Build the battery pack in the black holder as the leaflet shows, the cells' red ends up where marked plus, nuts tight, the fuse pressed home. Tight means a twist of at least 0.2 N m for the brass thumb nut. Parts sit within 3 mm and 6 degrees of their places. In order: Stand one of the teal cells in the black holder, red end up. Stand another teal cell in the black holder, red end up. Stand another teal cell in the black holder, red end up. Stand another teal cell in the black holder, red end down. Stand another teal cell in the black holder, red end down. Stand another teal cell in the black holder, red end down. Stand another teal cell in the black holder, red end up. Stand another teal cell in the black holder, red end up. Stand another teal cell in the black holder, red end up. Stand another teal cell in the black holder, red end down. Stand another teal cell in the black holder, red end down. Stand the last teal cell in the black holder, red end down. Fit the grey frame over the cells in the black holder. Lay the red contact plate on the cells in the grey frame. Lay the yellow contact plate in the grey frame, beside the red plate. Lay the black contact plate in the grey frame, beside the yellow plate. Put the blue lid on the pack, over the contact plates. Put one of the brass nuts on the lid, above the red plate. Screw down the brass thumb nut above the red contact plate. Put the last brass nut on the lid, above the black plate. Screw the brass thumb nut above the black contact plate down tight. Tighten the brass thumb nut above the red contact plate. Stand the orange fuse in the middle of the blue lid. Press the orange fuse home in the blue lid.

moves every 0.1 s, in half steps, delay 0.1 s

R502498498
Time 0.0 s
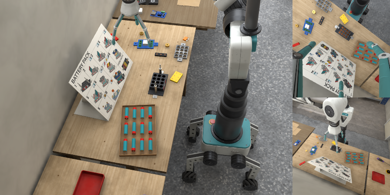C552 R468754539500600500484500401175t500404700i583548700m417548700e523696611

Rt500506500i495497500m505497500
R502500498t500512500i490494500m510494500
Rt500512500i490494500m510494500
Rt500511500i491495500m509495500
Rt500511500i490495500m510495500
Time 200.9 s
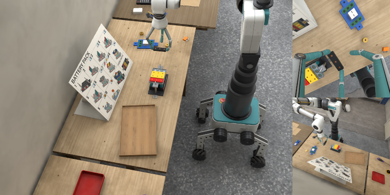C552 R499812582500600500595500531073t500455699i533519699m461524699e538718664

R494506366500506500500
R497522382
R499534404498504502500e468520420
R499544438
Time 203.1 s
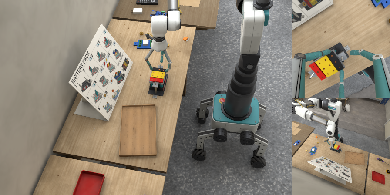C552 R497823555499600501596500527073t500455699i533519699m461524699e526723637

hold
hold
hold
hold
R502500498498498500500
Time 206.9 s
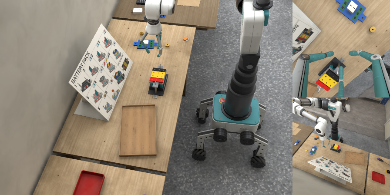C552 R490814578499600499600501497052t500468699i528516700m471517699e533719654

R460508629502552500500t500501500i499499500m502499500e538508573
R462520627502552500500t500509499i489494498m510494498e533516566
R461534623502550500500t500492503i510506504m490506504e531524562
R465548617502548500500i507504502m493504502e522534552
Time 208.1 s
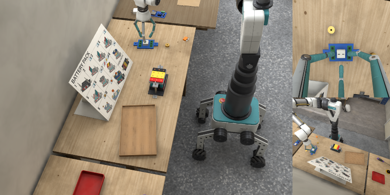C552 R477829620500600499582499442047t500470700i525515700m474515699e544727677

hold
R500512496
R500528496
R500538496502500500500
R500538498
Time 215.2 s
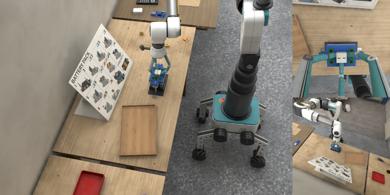C552 R495819540498600503568500573032t500476699i522513700m485509699e524726624

Rt500497500i502501500m498501500
Rt500490501i507504500m490506501
Rt500489501i508504500m490506501
Rt500487501i509505500m490505501
Rt500487501i504502500m493504501
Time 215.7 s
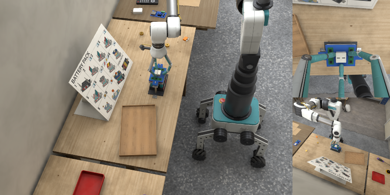C552 R495819541498600503568499573046t500472699i529516699m477514699e524726624

Ri498499500m494502500
Rt500498500i499500500m498500500
Rt500510499i489494498m511493498
Rt500522495i476486493m527485492
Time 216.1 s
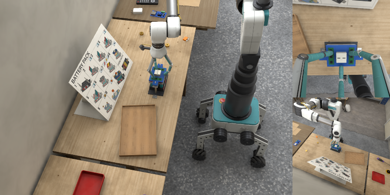C552 R495819540498600502568500573055t500464699i529517699m472516699e524726624

Rt500533490i463479485m538478484
Rt500520494i475485490m524486490
Rt500510498i485490495m513493496
Rt500504500i492493498m506497499
Rt500501501i496496499m502499500
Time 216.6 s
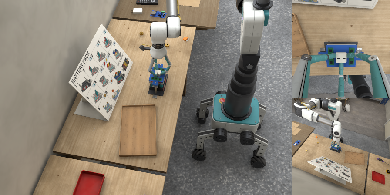C552 R495820540498600503568499573027t500478696i519512697m487507696e523726624

Rt500499501i498498500m500501501
Rt500498501i500499500m498502501
Rt500497500i502500500m497503501
Rt500496501i503501501m496503501
Rt500499501i500499501m499500501
Rm500499501
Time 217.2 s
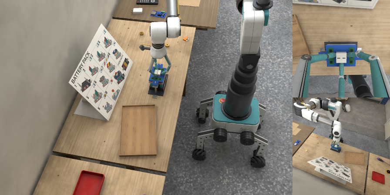C552 R495820540498600503568499573035t500475698i522513698m483511698e523726624

Rt500493502i504503501m490505502
Rt500491502i505503501m490505501
Rt500490501i505503500m490505500
Rt500491501m494503500
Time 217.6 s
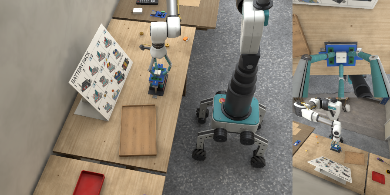C552 R495819540498600502568500573046t500471699i526515700m475514699e524726624

R502498498m498501500
R502498498i499500500m501500500
Ri499500500
Rt500499500
Rt500500501
Rt500501500
R500482500t500502500
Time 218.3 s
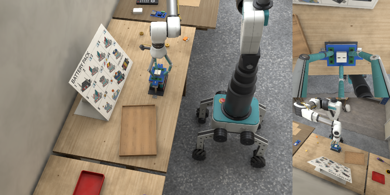C552 R495819540498600502568500573053t500465700i527516699m473516699e524726624

R500458504i500499500
R492452533500504500500t500507499i496497500m504498500
R485464569500510500500e515478565
R476488604498514500500t500506500i496498500m504498500
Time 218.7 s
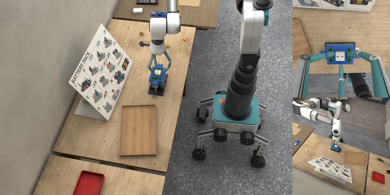C552 R494814543498600503569500573046t500471699i525514699m475515699e524724626

R471506623498516500500t500504500i496498500m504498500
R470518631500516500500t500504500m504498500e520512607
R470524633500516498500t500506498i493496498m507496498e524512602
R470524633500518498500t500500501i500500501m499500500
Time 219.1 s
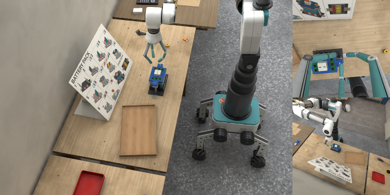C552 R490815563498600502575500566034t500477699i520512699m480512699e527723642

R470526633500518500500t500503499i496498499m503498499
R468524633500518500500t500499501i502501501m498501501
R470524633500516500500e537522587
R470524633500516500500e538518579
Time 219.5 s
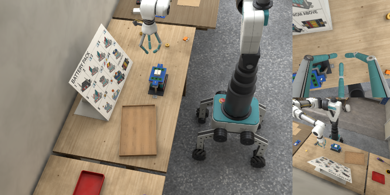C552 R484819585499600501581500558030t500478699i518510699m481511699e532726658

R470524633500518500500e540518575
R470526633500518500500e540524571
R468524633500518500500e539522565
R468524633500518500500
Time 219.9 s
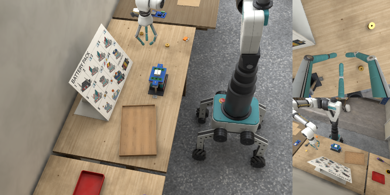C552 R479823607499600501586500550033t500477700i519511699m480511699e539729671

R470524633500516500500
R470524633500516500500
R470522631500516500500e531522542
R475518614500516500500
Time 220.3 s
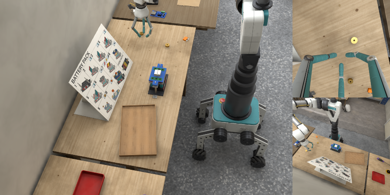C552 R474828629500600500591500542033t500477700i519511699m480511699e545733681

R479514592502512500500
R488510559502508500500
R494504531
hold
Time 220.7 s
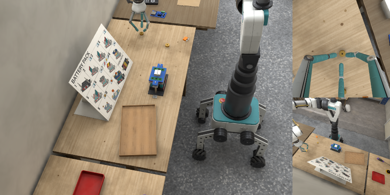C552 R470830643500600500593500536033t500477700i519511699m480511699e549736686

R500498502
hold
hold
R502512496
R502528494
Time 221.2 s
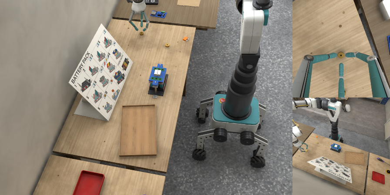C552 R470831644500600500593500535033t500477700i519511699m480511699e549736686

R502538496
R502538496
R502536498
R502532498
